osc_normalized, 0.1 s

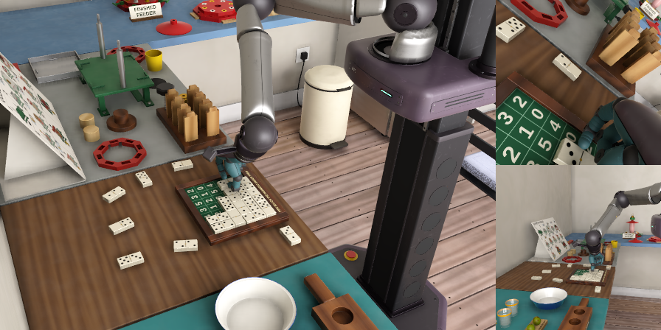R 441 -91 24, 0 0 -100, 1 -100 0, 11, tips 18 29 107, 18 64 108, 6 45 63, -10 42 56, -22 42 51. Base. Camera 910 896 869, -38 -72 -58, -89 45 3

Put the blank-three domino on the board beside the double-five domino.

[0.000, 0.000, 0.000, 0.000, 0.000, 0.000, 1.00, 0.000, 0.000, 0.000, 0.000, 0.000, 0.000, 0.000, 0.000, 0.000, 0.000, 0.000, 0.000, 0.000, 0.000, 0.000, 0.000, 0.000, 0.000]
